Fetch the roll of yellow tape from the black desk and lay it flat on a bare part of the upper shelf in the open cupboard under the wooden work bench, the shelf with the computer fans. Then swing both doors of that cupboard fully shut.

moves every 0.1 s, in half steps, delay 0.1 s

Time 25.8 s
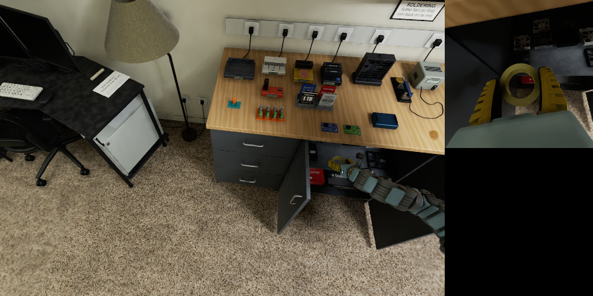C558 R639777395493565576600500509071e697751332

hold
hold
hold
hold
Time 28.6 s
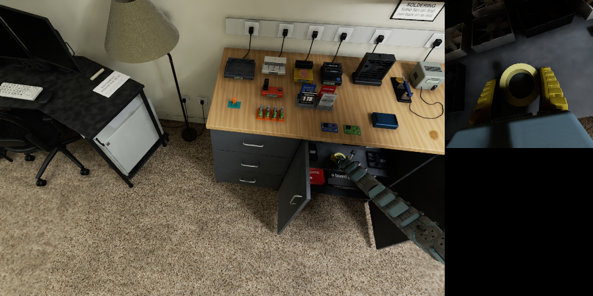C558 R680849442512567573599500484076e680777345

hold
hold
hold
hold
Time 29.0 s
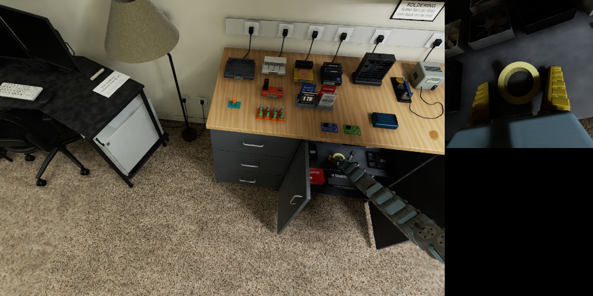C558 R681850442512567573599500484092e679777346

hold
R501488492
R499476482
R497476472e545510465
R495474474
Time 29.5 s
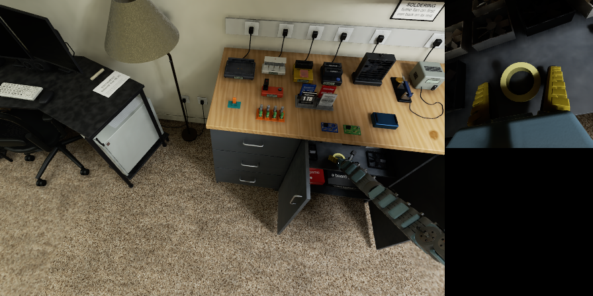C558 R680847439512567573599500484092e687779341

R489470474
R489468463e548496475
R484466458e545484480
R467468451502500500500e531486478
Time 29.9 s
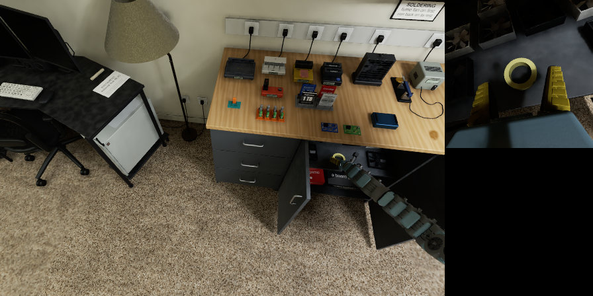C558 R678840431512567573599500484092e697778335

R446472441504500499500
R427478432504500499500
R421486433504500499500
R416486438504500499500
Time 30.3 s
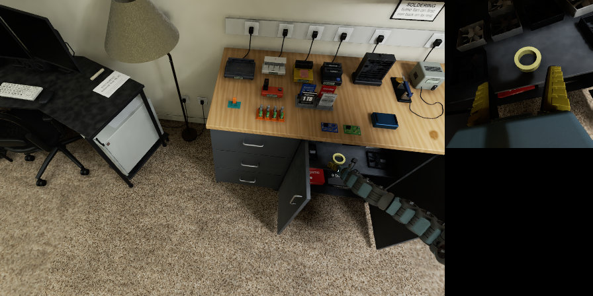C558 R666834418512565575599500484092e696778329

R417490436504500499500
R423490437504500499500
R433492445504500499500
R447494457
